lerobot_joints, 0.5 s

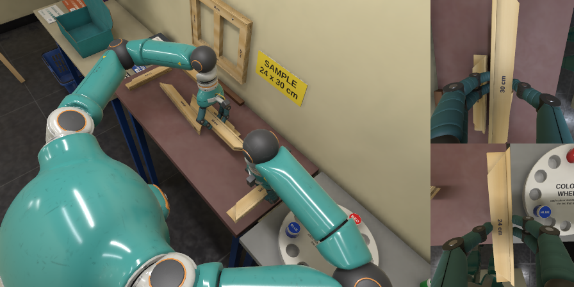R joints 109 70 -57 130 -83 98 -5, 410 -152 132, 21 -1 -98, 3 -100 2, 29, tips 0 -24 145, 12 22 146, -12 22 146. L joints 94 64 -49 112 -84 95 -110, 469 137 91, 3 -18 -98, -100 -1 -3, 29, tips 0 22 144, 12 -24 146, -12 -24 146. Torso joints 406. Base. Camera 65 -372 863, 37 46 -81, 79 -62 0
{"right_j1.pos": 109.1, "right_j2.pos": 69.8, "right_j3.pos": -57.5, "right_j4.pos": 130.4, "right_j5.pos": -83.3, "right_j6.pos": 98.1, "right_j7.pos": -5.3, "right_grip.pos": 23, "right_thumb_x.pos": 0.0, "right_thumb_y.pos": -24.2, "right_thumb_z.pos": 144.8, "right_index_x.pos": 11.5, "right_index_y.pos": 22.3, "right_index_z.pos": 146.2, "right_middle_x.pos": -11.5, "right_middle_y.pos": 22.2, "right_middle_z.pos": 146.1, "left_j1.pos": 93.7, "left_j2.pos": 64.0, "left_j3.pos": -48.6, "left_j4.pos": 112.1, "left_j5.pos": -83.9, "left_j6.pos": 95.1, "left_j7.pos": -109.9, "left_grip.pos": 23, "left_thumb_x.pos": 0.0, "left_thumb_y.pos": 21.8, "left_thumb_z.pos": 144.4, "left_index_x.pos": 11.5, "left_index_y.pos": -24.3, "left_index_z.pos": 146.0, "left_middle_x.pos": -11.5, "left_middle_y.pos": -24.1, "left_middle_z.pos": 146.2, "t1.pos": 406.4, "forward.pos": 0.0, "left.pos": 0.0, "turn_left.pos": 0.0}

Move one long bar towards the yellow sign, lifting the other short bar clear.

{"right_j1.pos": 108.3, "right_j2.pos": 72.1, "right_j3.pos": -56.8, "right_j4.pos": 131.5, "right_j5.pos": -82.3, "right_j6.pos": 98.1, "right_j7.pos": -5.0, "right_grip.pos": 12, "right_thumb_x.pos": 0.0, "right_thumb_y.pos": 9.4, "right_thumb_z.pos": 128.4, "right_index_x.pos": 11.5, "right_index_y.pos": -3.5, "right_index_z.pos": 136.4, "right_middle_x.pos": -11.5, "right_middle_y.pos": -3.8, "right_middle_z.pos": 135.2, "left_j1.pos": 102.8, "left_j2.pos": 40.8, "left_j3.pos": -56.4, "left_j4.pos": 81.6, "left_j5.pos": -93.7, "left_j6.pos": 93.3, "left_j7.pos": -117.8, "left_grip.pos": 11, "left_thumb_x.pos": 0.0, "left_thumb_y.pos": -10.2, "left_thumb_z.pos": 128.0, "left_index_x.pos": 11.5, "left_index_y.pos": 2.6, "left_index_z.pos": 136.0, "left_middle_x.pos": -11.5, "left_middle_y.pos": 2.4, "left_middle_z.pos": 135.7, "t1.pos": 406.4, "forward.pos": -0.1, "left.pos": 0.2, "turn_left.pos": 0.0}
